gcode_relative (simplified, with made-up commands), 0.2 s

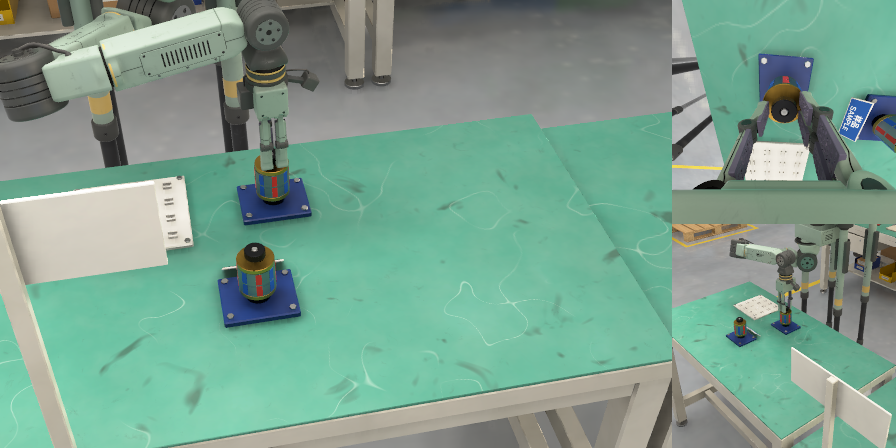R 509 157 119, 0 0 -100, 100 6 0, 38. Base. Camera 1780 -7 1088, -73 16 -67, 22 98 0

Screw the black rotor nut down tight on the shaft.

G91 G1 X0.0 Y0.0 Z0.0 A0.0 B0.0 C22.2 S38.1
